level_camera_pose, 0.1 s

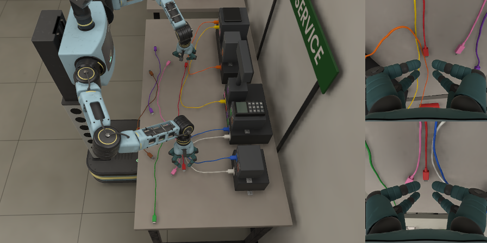R 12 1210 545, 2 97 -26, 100 0 10, 17, tips 19 -17 109, 19 17 109, -19 21 131, -19 -21 131. L 23 1183 1154, 5 97 25, -97 -1 24, 17, tips 19 17 109, 19 -16 109, -19 -21 131, -19 22 131. Base. Camera 1270, 0 85 53, 100 -1 0
R503803386502597474600500510017t500500500i500500500m500500500r500500500 L506796538505597525403499524017t500500500i500500500m500500500r500500500 B500500500

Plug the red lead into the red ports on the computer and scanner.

R503811386503597474600499508018m500501500r500499499 L505807536504597526401500515017m500499499
